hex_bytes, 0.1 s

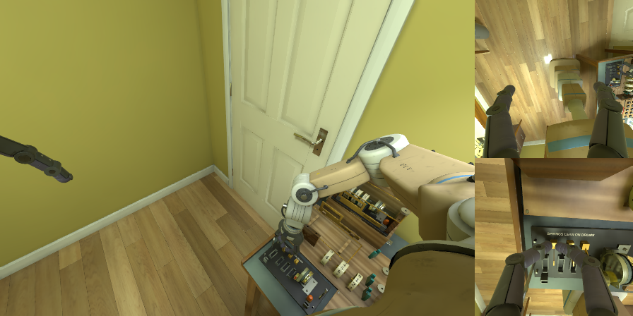R 178 712 331, 0 100 0, 63 0 -77, 4, tips 0 -11 146, 0 10 144. L -332 209 171, 0 100 0, 87 0 50, 126, tips 0 75 146, 0 -74 147. Base. Head -30 40. Camera 739, 0 65 76, 100 0 0

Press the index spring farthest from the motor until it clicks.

7FC80180B800800800FFF800800800800800800800800800800800800000800800800800800800800800800800800
